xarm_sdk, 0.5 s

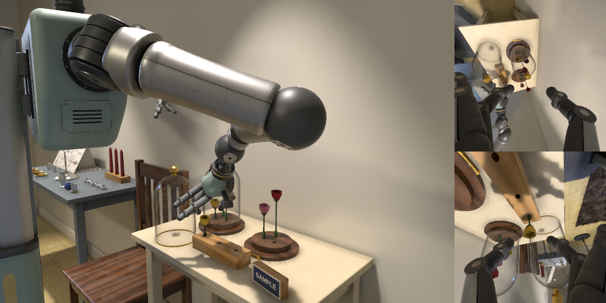R 390 -53 145, 7 55 -84, -99 13 0, 55, tips 0 -37 145, 23 103 129, 0 36 147, -23 103 129. L 469 278 439, 32 -37 -87, 94 6 32, 54, tips 0 37 145, 23 -101 131, 0 -35 146, -23 -103 129. Base. Camera -100 -867 465, 55 82 -15, 83 -56 -1
right.set_servo_cartesian([390.1, -52.5, 144.9, 179.8, 33.3, -97.6])
right.set_gripper_position(372)
right.move_thumb(0.0, -37.2, 145.0)
right.move_index(23.0, 102.6, 129.1)
right.move_middle(0.0, 35.6, 146.7)
right.move_ring(-23.0, 102.7, 129.2)
left.set_servo_cartesian([469.0, 278.3, 438.9, 159.6, 21.9, 85.9])
left.set_gripper_position(366)
left.move_thumb(0.0, 36.8, 144.7)
left.move_index(23.0, -100.9, 130.7)
left.move_middle(0.0, -35.2, 146.3)
left.move_ring(-23.0, -102.5, 129.1)
base.move(0.0, 0.0, 0.0)

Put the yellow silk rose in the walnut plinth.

right.set_servo_cartesian([396.4, -15.5, 109.8, 179.8, 33.3, -97.6])
right.set_gripper_position(283)
right.move_thumb(0.0, -30.0, 145.1)
right.move_index(23.0, 102.4, 129.7)
right.move_middle(0.0, 28.1, 146.7)
right.move_ring(-23.0, 102.6, 129.2)
left.set_servo_cartesian([469.2, 278.5, 438.7, 159.6, 21.8, 85.9])
left.set_gripper_position(373)
left.move_thumb(0.0, 37.1, 144.7)
left.move_index(23.0, -103.4, 128.3)
left.move_middle(0.0, -35.5, 146.3)
left.move_ring(-23.0, -102.5, 129.2)
base.move(0.1, -0.2, 0.0)
